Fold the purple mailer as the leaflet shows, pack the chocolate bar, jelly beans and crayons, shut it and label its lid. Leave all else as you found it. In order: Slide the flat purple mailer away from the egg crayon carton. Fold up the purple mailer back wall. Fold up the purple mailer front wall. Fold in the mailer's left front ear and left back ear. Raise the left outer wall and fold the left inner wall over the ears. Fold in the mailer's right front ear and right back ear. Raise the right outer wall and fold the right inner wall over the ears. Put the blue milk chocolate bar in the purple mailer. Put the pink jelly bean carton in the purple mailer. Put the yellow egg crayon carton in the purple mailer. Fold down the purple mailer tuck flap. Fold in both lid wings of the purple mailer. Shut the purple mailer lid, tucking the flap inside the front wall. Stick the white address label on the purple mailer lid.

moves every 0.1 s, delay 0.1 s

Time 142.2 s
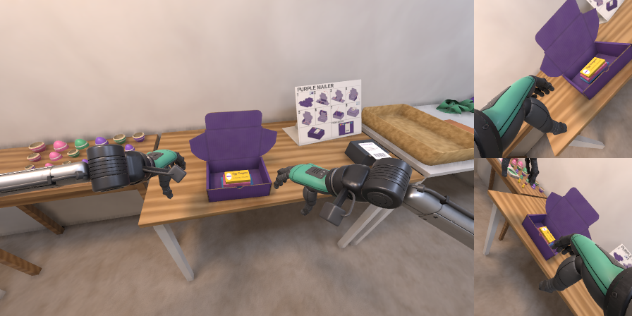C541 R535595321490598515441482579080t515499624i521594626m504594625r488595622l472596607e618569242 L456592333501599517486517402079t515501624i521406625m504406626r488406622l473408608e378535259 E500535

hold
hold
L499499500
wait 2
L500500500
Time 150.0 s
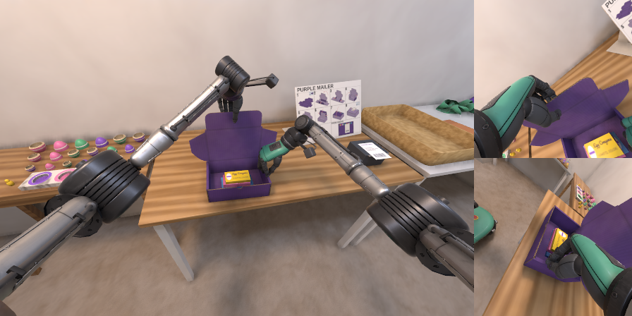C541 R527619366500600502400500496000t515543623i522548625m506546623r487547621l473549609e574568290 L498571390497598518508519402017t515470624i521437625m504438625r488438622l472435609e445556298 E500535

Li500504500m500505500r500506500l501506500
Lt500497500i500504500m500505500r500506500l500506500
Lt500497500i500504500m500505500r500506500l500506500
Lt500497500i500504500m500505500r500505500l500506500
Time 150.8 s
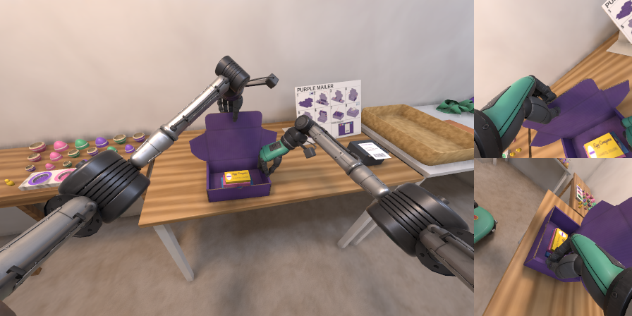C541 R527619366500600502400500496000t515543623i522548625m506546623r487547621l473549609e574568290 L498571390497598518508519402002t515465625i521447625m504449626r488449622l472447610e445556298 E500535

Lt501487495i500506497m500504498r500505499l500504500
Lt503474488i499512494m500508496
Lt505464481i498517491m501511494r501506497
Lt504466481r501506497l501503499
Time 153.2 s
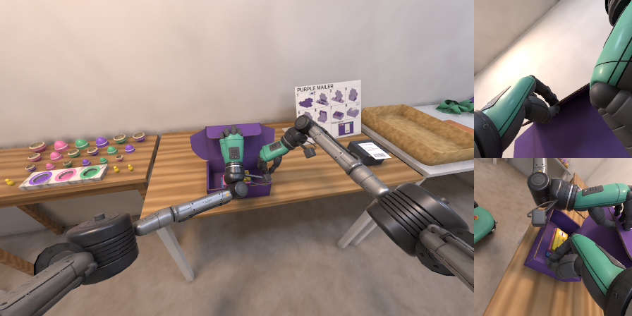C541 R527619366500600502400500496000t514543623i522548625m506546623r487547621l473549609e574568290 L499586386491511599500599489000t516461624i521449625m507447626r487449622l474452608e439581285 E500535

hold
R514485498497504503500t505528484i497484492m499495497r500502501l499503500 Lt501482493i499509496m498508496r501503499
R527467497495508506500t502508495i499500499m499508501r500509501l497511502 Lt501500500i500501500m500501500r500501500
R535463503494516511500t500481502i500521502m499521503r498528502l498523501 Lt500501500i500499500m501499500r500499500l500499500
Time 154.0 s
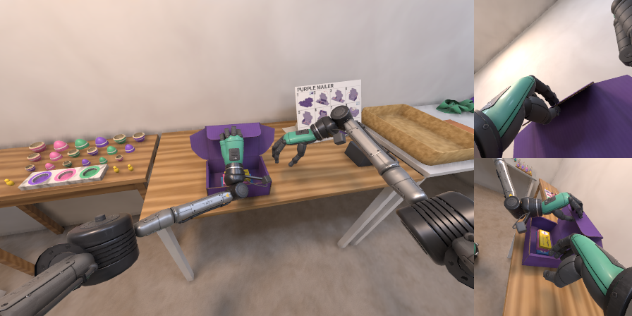C541 R542604368475597492407479530040t515520625i522573626m504576626r487577623l472576610e585568286 L499588386492513599501599487005t516464624i521444625m508443627r487445622l474449608e439581284 E500535

R526488511490524517500 L495498456495501491500t500513501i500484499m499487499r500480500l498482501
R525488510491524517500e515505487 L483499451492503483500t500517501i500480499m497483498r501476498l499478501
R522488510491525516500 L472501458489504477500i500478498m497482497r501482498l500483500
R518490511491525516500 L467503465488505473500i500491500m497484497l501489500
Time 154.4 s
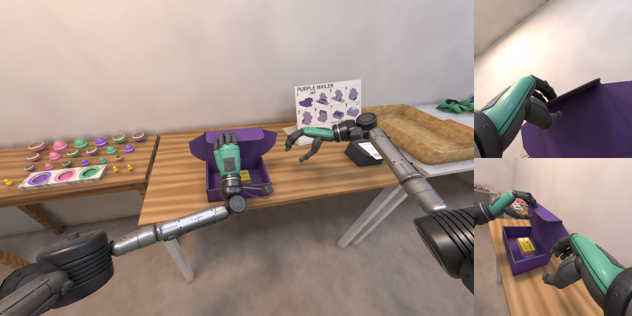C541 R553598373447585493435465567046t515517625i521577626m504578626r488578622l472580609e592571279 L493588368500525597520595475042t515481624i521423624m505424624r488421621l472425609e423587275 E500535

R513493513490524517500 L466504469487505472500i500499501m498495500r500500501l500493499e459503473
R506496514490524517500 L466504471487505472500i500504502m499503502l500497500e459498473
R500498516491525517500 L466504472487505472500i500503501m500506502r499506501e460495471
R494500516491525517500 L466504473488505472500r500502500l500501500e460492470
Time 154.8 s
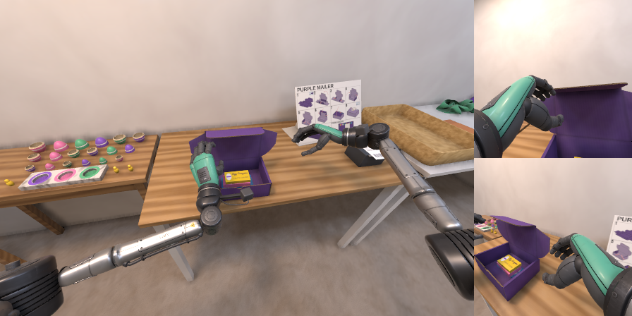C541 R555595379428569504472465589046t515516625i521577626m504578626r488578622l472580609e594576273 L480590355521539590552573456047t515483624i521422625m504421625r488421622l473419609e406587263 E500535

R491501516491525517500 L466504476488505472500i500501500r500501500e460486470
R488503517491525516500 L465504486487505472500m500501500e461479473
R487502518491525517500 L463504501487505473500e465474478
R487503518490525517500 L464505522489505476500e474475489
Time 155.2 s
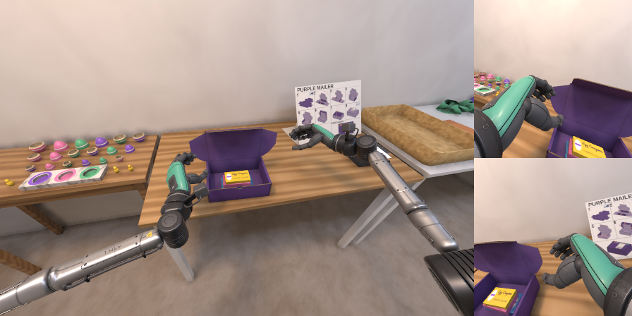C541 R551595387418552525513475596046t515516625i521577626m504578626r488578622l472580609e593582268 L467592349544542579571538441046t515483624i521423625m504422625r488422622l473420609e391579252 E500535

R487503518490525517500 L465505540490504479500e484480500
R487503517491524516500e491508500 L468503549492503483500e493486508
R487501516492522516500e476517501 L471502550493503485500e499491512
R491500510494515511500e476516501 L475502545494503488500e503494514
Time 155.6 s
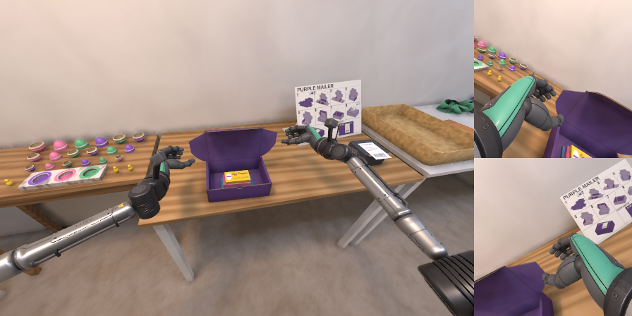C541 R546595395419537546548495588046t515516625i521577626m504578626r488578622l472580609e589586268 L454594366559537571574511433046t515483624i521423625m504423625r488422622l473420609e387573254 E500535

R497500504497507505500e487508500 L479502538495502490500e504495515
Re496502500 L487501524497501494500
R501500500
hold
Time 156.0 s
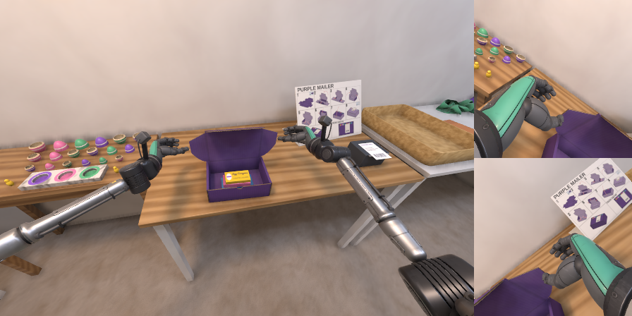C541 R545595396421535550553499585046t515516625i521577626m504578626r488578622l472580609e586588268 L449595377565534568573500431046t515483624i521423625m504423625r488422622l473420609e388571258 E500535

hold
hold
hold
R488499498t500506500i500494500m500495500r500495500l500495500 L512500503t500496500i500504500m500504500r500504500l500505500
R476498495t500507500 L524500505i500505500m500505500r500505500l500506500
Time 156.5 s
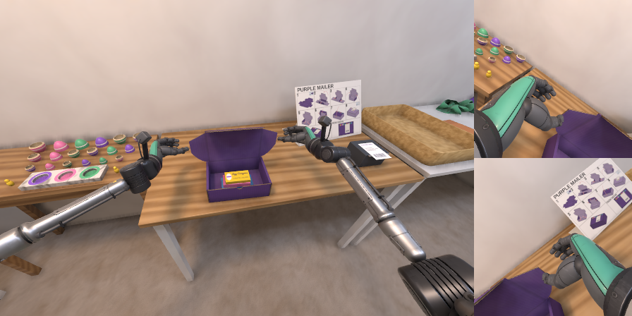C541 R545595396421535550553499585046t515516625i521577626m504578626r488578622l472580609e586588268 L449595377564535568573500431046t515483624i521423625m504423625r488422622l473420609e388571258 E500535

R470499494i500494500m500494500r500495500l500495500 L530500507t500496500r500505500l500506500
R473499495t500505500i500493500m500494500r500495500l500495500 L527500508t499496500i500505500m500505500r500505500l500505500
R482499497t500504500i500493500m500494500r500495500l500495500 L518500506t499496500i500504500m500505500r500505500l500505500
R493500498t500504500i500493500m500494500r500495500l500495500 Lt500496500i500504500r500505500l500505500
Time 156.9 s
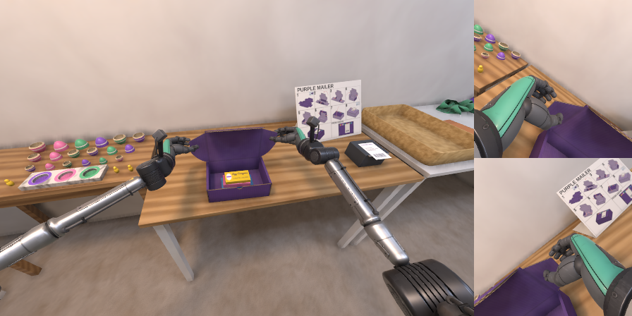C541 R533595394421535550553499585030t516524625i521569626m504570626r488571622l472573609e578592267 L460595380564535568573500431034t515478624i521429625m504429625r488429622l473428609e396577264 E500535

Rt499505500i500493500m500494500r500495500l500495500 Lt500496500i500504500m500505500r500505500l500505500
Rt499505500i500493500m500494500r500495500l500495500 Lt500496500i500504500m500505500r500505500l500505500
Rt500505500i500493500m500494500r500494500l500495500 Lt500496500i500504500r500505500l500504500
Rt500505500i500493500m500494500r500494500l500495500 Lt500496500i500505500m500505500r500505500l500504500
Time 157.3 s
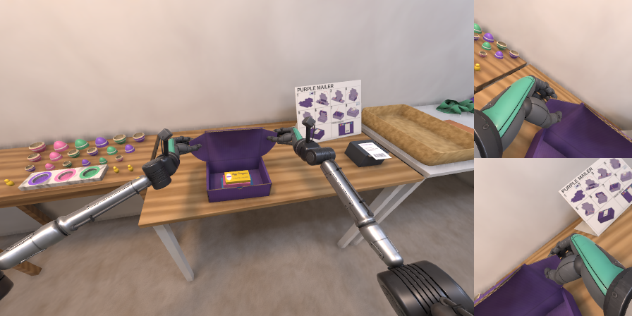C541 R532595393421535550553499585017t515530625i521560626m504562626r488565622l472567609e578592267 L461595380564535568573500432024t515474624i521434625m504435625r488435622l473434609e396577264 E500535

Rt500505500i500493500m500494500r500500499l500495500 Lt500495500i500505500m500505500r500505500l500504500
Rt500505499i500493499m500494499l501495500 Lt500495500i500505500m500505500r500505500l500504500
Rt500501500i500497499m500494500r500503500l501495500 Lt500495500i500505500m500505500r500505500l500504500
Rt500501499m500495499l500495500 Lt500495500i500505500m500505500r500505500l500504500
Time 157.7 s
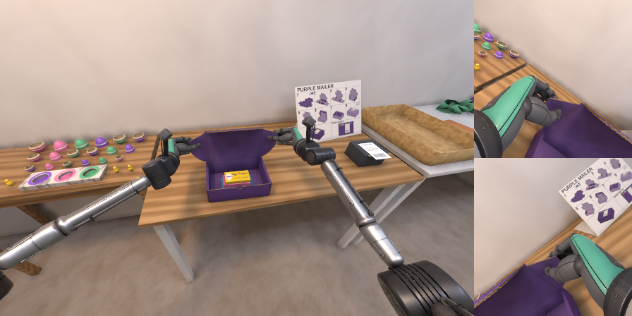C541 R533595393421535550553499585009t515532625i521555627m504556626r488563621l472561609e578592267 L461595380564535568573500431014t515469624i521439625m504440625r488440622l473438609e396577264 E500535

Rt501515496i499491497m500498499r500499500l500491500 Lt500495500i500505500m500505500r500500499l500504500
Rt503527490i499485495m500496497r500497499l500491500 Lt500497500i500505500m500505500l500504500
Rt505536483i498480491m500493495r500495499 Lt500500499i500505500m500505500l500504500
Ri498483492l501498499 Lt500494498i500503499m500501499l500506500
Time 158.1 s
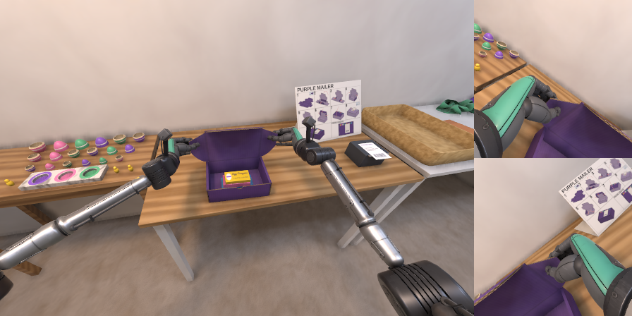C541 R532595393421535550553499585002t515535624i521551625m504553625r488563621l472553610e578592267 L461595380564535568573500431004t515465625i521445626m504446626r487441621l473443609e396577264 E500535

Rt504533484m501492496l501497499 Lt502481493i500508496m501504497r500501500
Rr500498499l502497499 Lt503469487i499512494m501507496r500502499
Ri498484493r500498499 L500499499t504468485i499514493m501509495r500504499
R500499501l503497499 Lm500510495
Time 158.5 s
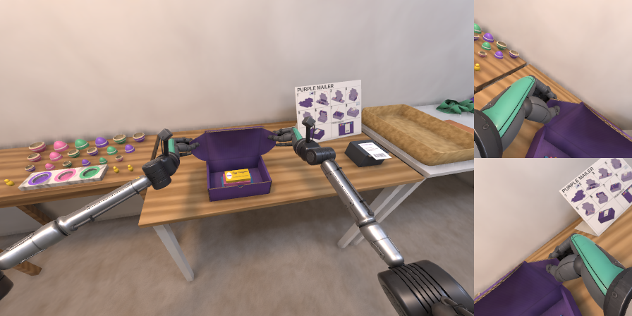C541 R532595393421536549552499585000t515537624i521549625m505552624r488559620l471551610e578592267 L461595380564535568573501431000t515461624i521449624m504446625r487441621l473448609e396577264 E500535

Li498515493m500511495l500503499
R501499500 Lr501504499
hold
Rt504530487i500486494m499494497 Ll500500501
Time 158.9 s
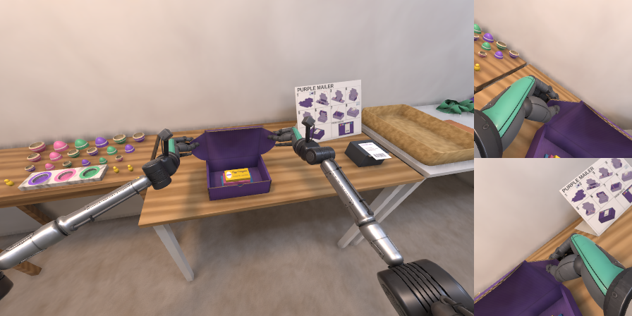C541 R532595393420536549552499585000t515536624i520549625m505551624r488558620l471550609e578592267 L461595380564535568573500431000t515461624i526450624m503447625r488443621l473450609e396577264 E500535

R499500494501504500500t504533484i499484492m500493496l504498499 L503499495500496500500
R498500484501511500500 L508500487500489500500e508509500
R496501476500517500500l505498499e463529470 L514500482500484499500
R491501474500518501500t503531485e460525470 L518500481500483499500i493514492m502510494r500504498l501501499
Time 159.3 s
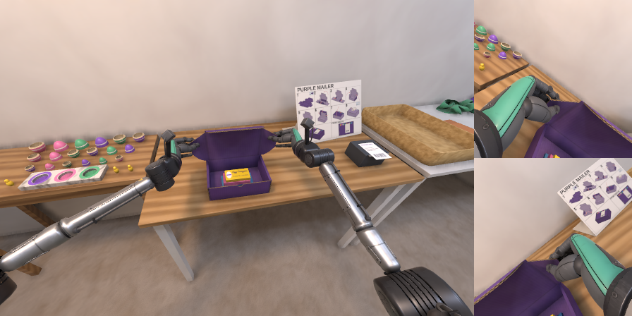C541 R532595391424536554557498582000t515537624i521549625m505552624r488558620l471550609e574596263 L462595378559535572577501436000t515461624i526451624m503447626r488443621l472450610e397578264 E500535

R485502476500516501500e460519474 L522501485500484500500
R479503479501515501500e458513477 L526502488500485500500t505470485i494516491
R475504483501516501500t502528486i496481491m499490495l504501500e457509481 L528503492500485500500
R471504486501516501500e456504486 L529503494500485500500
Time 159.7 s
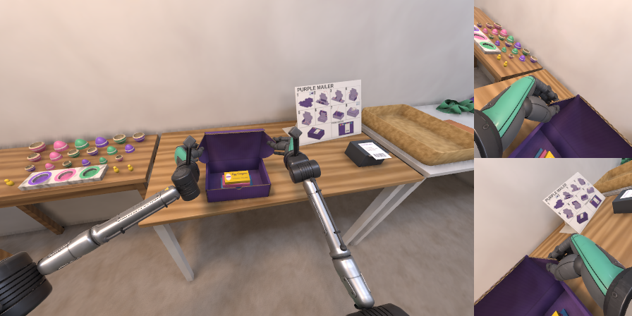C541 R528596381441536573577499563000t516540624i523551626m505552624r488558620l473547608e554605251 L469595372538535586591501459000t516460624i521448624m504448624r488446619l473451609e411587268 E500535

R475506487500512501500t501528486m500493497l499502500e470502489 L525507492500488500500t504471486i499518492r500500501
R483509486e494503489 L520511488t504472486i499517492
R489513485t502529485i496478490m501494497e513504489 L516515485t503471485m501510496
R491516484499498500500e520504490 L513517484
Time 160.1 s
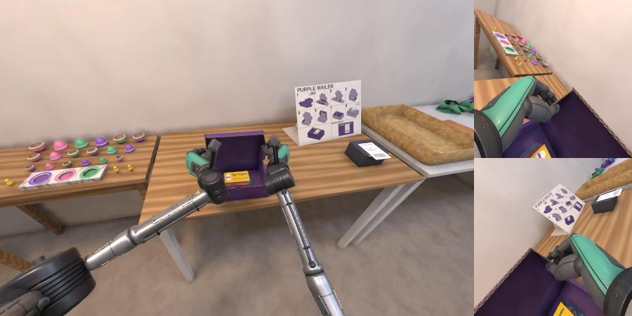C541 R524597377454535581587499550000t517540623i523554627m504553625r488558620l474549608e548606247 L474596370523533591597502475000t516458623i519444626m504444626r488446620l473451609e420590270 E500535

R492518485e522503491 L511519485r500501500
R494520487m501491495e523502492 L510521486
R496522489e524501493 L508522487
R498522491e525500495 L505522489m500514493r500502500e500511483
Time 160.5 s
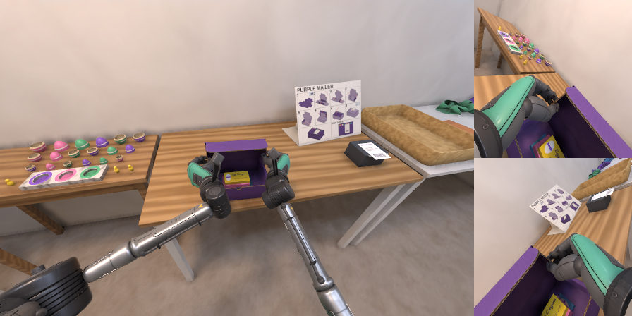C541 R524602371454534582587498549000t517541623i522556627m503554625r488558620l473550608e556607243 L475601363523533592597502475000t517457622i522441626m505442627r488447620l473451609e420593267 E500535

R500520494e524499497 L502520492e500511482
R502514497498497500500t503527487i497474489e520498500 L499514496e497506487
R502508500e514497502 L498508499
L499505501498502499500t504473486r500502499
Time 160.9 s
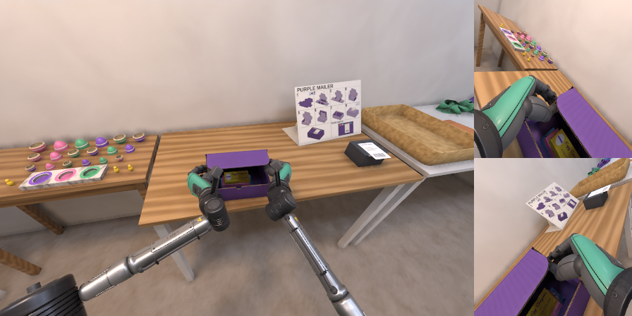C541 R526608367453534582586498550000t516540623i522554627m503553625r488558620l473550608e565607241 L474607359524533591596501474000t516457623i522443626m506443627r488448621l473451609e419596261 E500535

Rt504529485i497477490
L502504501
hold
Rt503525488i497481492m501495497r500500501 Lt502485494i499510497m499506497r500501500
Rt503522490i497482493m501496498l500501500 L502503501t499500500i500501500m500501500r500499500
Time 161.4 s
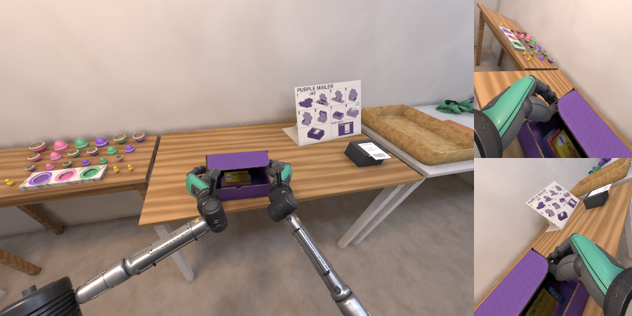C541 R526608367453534581586499551000t516539624i523553627m504552624r488558620l473550608e566607241 L474607359525533591596501473000t516458623i522443625m506444627r487449620l473451609e418596260 E500535

Rt503520491i498484493 L502502502t500501500i500499500m500499500l500499500
Rt503518492m500496498 L502500502t500501500i500499500m501498500r500498500l500498500
Rt502518493i503485495r500499500l499501501 L502499502t500501499i500498499m501497499r500497500l500497500
Rt500517493i499487495m500498499 L502498501t500502500i500498500m500497500r500497500l500496500
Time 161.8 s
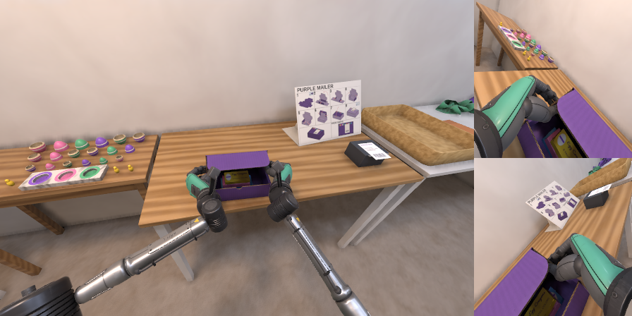C541 R526608367453535581586499551000t518538624i522553626m504552624r488558621l473551608e566607241 L474607359526534590596500473003t516460623i522441626m506442627r487447620l473449609e418596260 E500535

Ri498488495 L499497488500501501500t500510500i500492499m500491499r500491500l499488500
Rt498516494m500499500l500499500 L496496465499502502500t499515501i499486499m499488499r500485501l498482501
R499502500 L483493452498505506500t499519501i499482499m499485499r500481501l498479501e463493474
Rt498515494 L466488457496510512500t499520501i499483500m499485500r500481501l499482501e442477474
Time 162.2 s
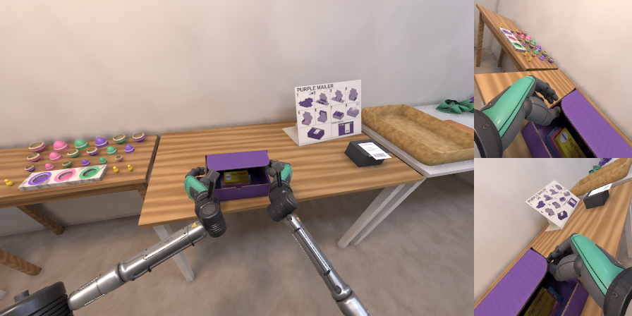C541 R526608367452535581586499551000t519539623i522554626m504552624r488557621l472551609e566607241 L474606352526535590596501471019t516468623i522434625m506434626r487438621l472438609e415596256 E500535

L461482473495516519500i500490501m499488500r500485500l500484500e436462480
L471476491493521525500t500509500l502491499e445455491
L487470506492523528500l502495499e460455503
L500467515491524529500i500501500
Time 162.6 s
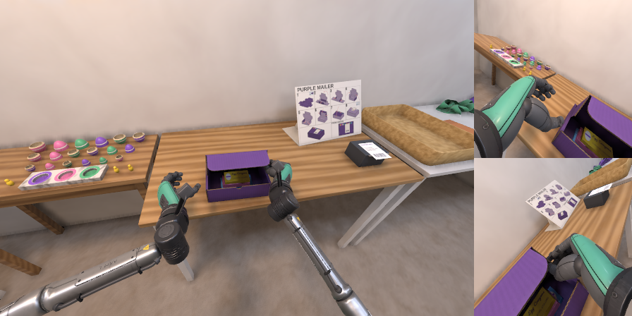C541 R526608367452535581586499551000t518539623i522554626m504552624r488557621l472550609e566606241 L461598340534552578582525448055t515488624i521417626m504418626r487418621l472417610e389578250 E500535

L507467519491524528500l500499500
L510468520492524528500
L517471521492524528500
Rt497515494i498488496 L529476521492523528500
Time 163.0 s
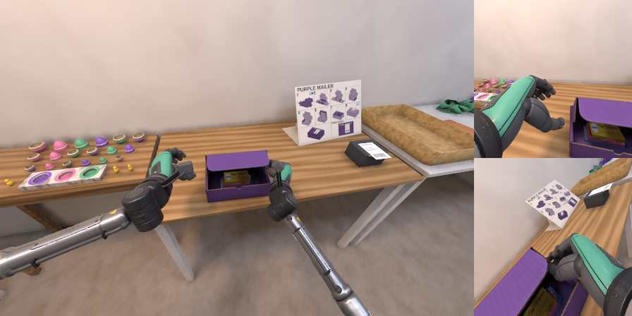C541 R526609367452535581586499551000t518539624i522554626m504552624r488557621l472550609e566606241 L463588346533571561550542424056t515489624i521418626m504417626r487417621l473415609e385569255 E500535

L544484520492522527500e526492546
L555493518493520524500e537496550
L561498516494518521500e545497549
L563501515494517520500e551495547
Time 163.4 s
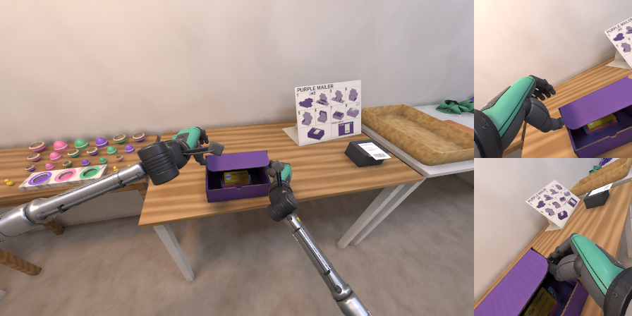C541 R526609367452535581586499551000t518539624i521553627m504552625r488557621l472550609e566607241 L479582354519587544507544410056t515489624i521418626m504417626r487417621l472415609e394565272 E500535

L549500512496513516500e542492535
L525500506
L506500501500502502500
hold
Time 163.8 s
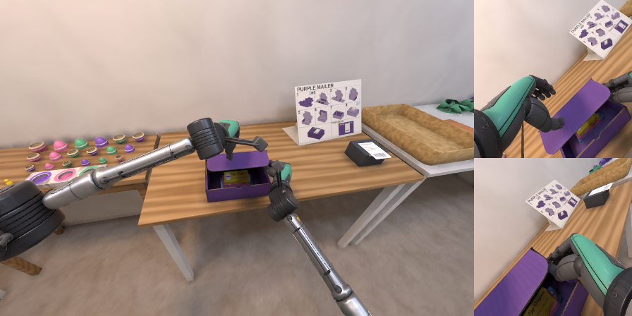C541 R525608367452535581586499551000t518538624i521553626m504552624r488557621l472550609e566606241 L497581358507593537481538409056t515489624i521418626m504417626r487417621l473415609e410562286 E500535

hold
Rt497516494 L500513501500499500500
L500524501
Rt496515494 L499531502
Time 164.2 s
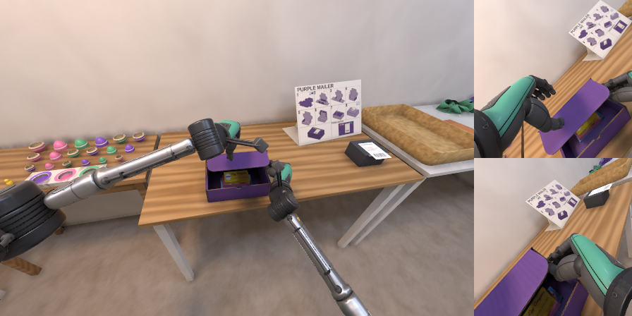C541 R526608367452535581586499551000t518538624i521553626m504552624r488557621l472550609e566607241 L497583358506593537481538409056t515489624i521418626m504417626r487417621l473415609e410563286 E500535

L498529506498499500500
L499528512490499502500
L500524516484500503500
L500514512487500502500
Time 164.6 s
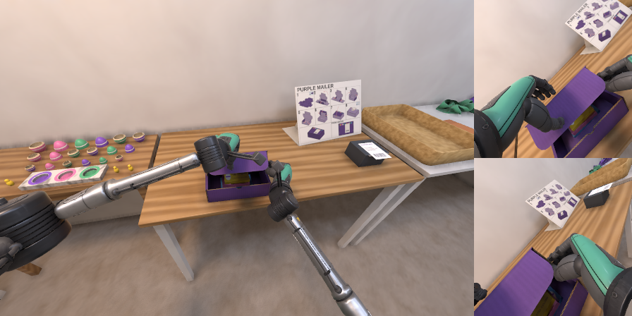C541 R526609367452535580586499551000t516538624i521553626m504552625r488557621l472550609e566607241 L497596361504596529481529406057t515489624i521418626m504417626r487417621l473415609e414566287 E500535

L498510506
Lt501495501
Lt501496501m500501500r500502500l500502500
Rt499512496i500492497m500500499 Lt500492500i500502499m500502499r500506500l500506500
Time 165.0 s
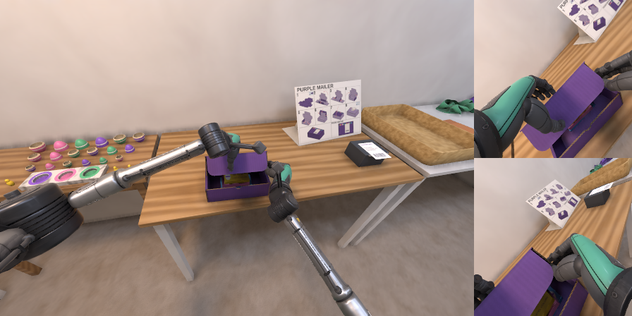C541 R525609367452534581585498552000t516538624i521553626m504552624r488557621l472550609e566607241 L497598362503598520481520404061t515493624i521418626m504417626r487417621l473415609e416566288 E500535

R499498501t500504499i500497499m500499500 Lt500490500i500504500l500505500
R499497501t500499500i500501500m500501500r500501500l500501500 Li500503500
Ri499502501r500502500l500502500
R499496500t500499499i500503500m500503500r500503500l500503500
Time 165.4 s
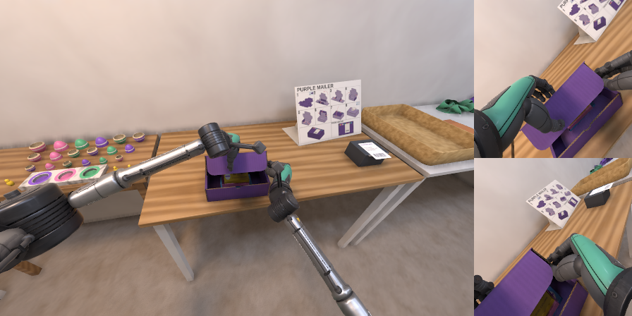C541 R525609367452535580585498552001t515536624i521552626m504552624r488557621l472551609e566607241 L497598362503598520481520404058t514492624i521419626m504419625r487423621l472421609e416566288 E500535

R500496500t501499499i500505500m500503500r500503500l500503500 Lt503493500
R502495496t502495500i500511501m500507501r500506500l500505500
R510494477t503489500i500514500m500512501r500511501l500512500 L500505500t504493500
R522493458t504482500i500515499m500514501r500514501l499518500e526499461 Lt504495500
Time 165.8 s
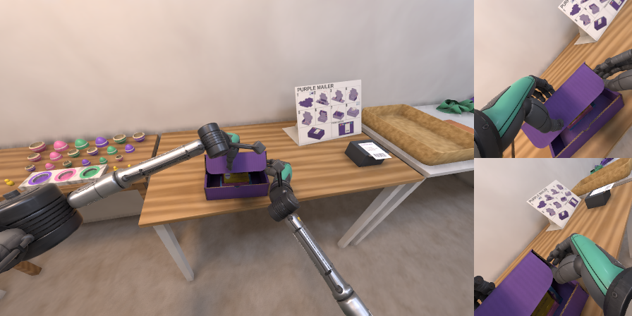C541 R526608366451535580585498552009t513532624i521558626m504556624r488561621l472554609e567606241 L497598362503598520481520404057t512491624i521418626m504419625r487423621l472421609e415566288 E500535

R540490458499499500500t504476499i500516499m500514500r500517501l500518501e541492460 Lt504497501i500501500
R553487472498497498500t504476497i500515499m500515500r500513500l500519500e554482472 Lt500499501
R551487488495488491500t502484497m500513500r500511500l501513500e573466492 Lt497499500i500499500m500499501
R540488499492477483500t499499500r500504500l501509499e584448508 Lt497500500r501500500
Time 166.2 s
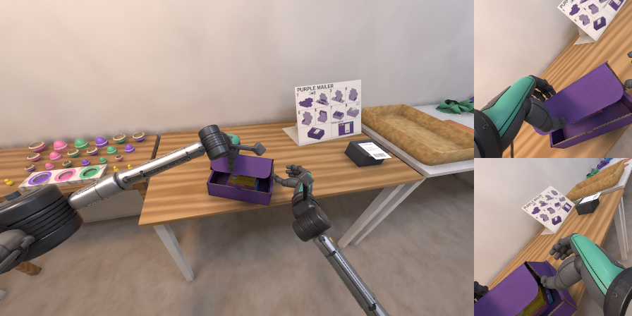C541 R543603351450537578584498555059t517504623i521579626m504576625r488581622l472579610e590600227 L497599362503598521481521404055t517489625i521419626m504419625r487422621l472421609e415566288 E500535

R529489504491471478500t498509502r500501500e581434520 Lt498500500i500499500
R522490506490469477500t499512502r500499500e570420528 Le498497501
R519491506490471478500t499507501 L498505501t499500500r499500500
R519491506490473480500 L498509501r499500500
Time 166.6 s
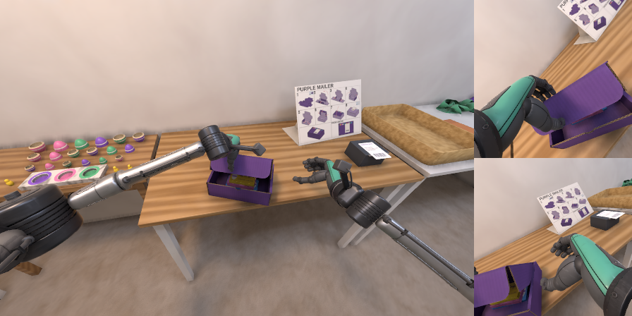C541 R553600351439559553557486581059t515508624i521582625m504582625r488584622l473585609e613578233 L497599362503598520481521404056t516490625i521419626m504418626r488422621l472421609e415566288 E500535

R517494504492479484500 L499514500501500500500t499498500
R511495503 L499515500504500499500t499494500i500502500m500501500
R503499501499497498500 L499517499507500499500t499492499i500503499m500502499r500501500
R500501500 L499518497509500499500
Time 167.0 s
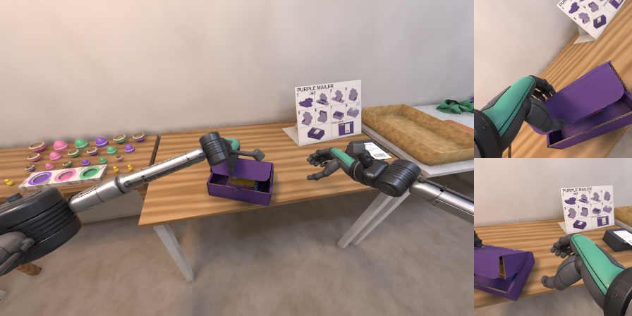C541 R559598352442576529528485595056t515511624i521582625m504582625r488583622l473585609e623556241 L497604362504597524481524405056t516490625i521419626m504418626r487421621l472421609e414569286 E500535

L499515497508500498500i500503500m500502500l500502500
L499510498t499496500i500501500
Lt500497500
Lt500498500i500500501m500501500
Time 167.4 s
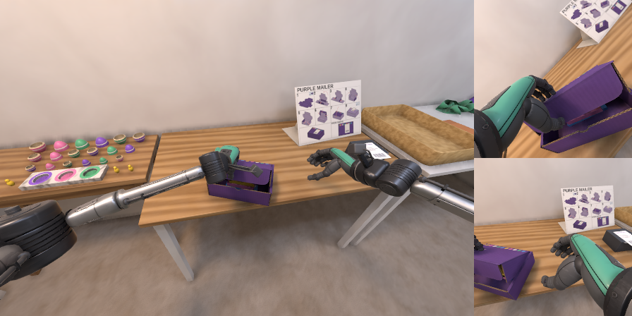C541 R560598352442576529528485595056t515511624i521582625m504582625r488583622l473585609e623556241 L497608362506594533482533407054t516489624i521420625m504419625r487422621l472422609e413571283 E500535

Lt500498500
Lm499500500
Lt500498500m500499500
Li500500499
R499501501
Lt500498500
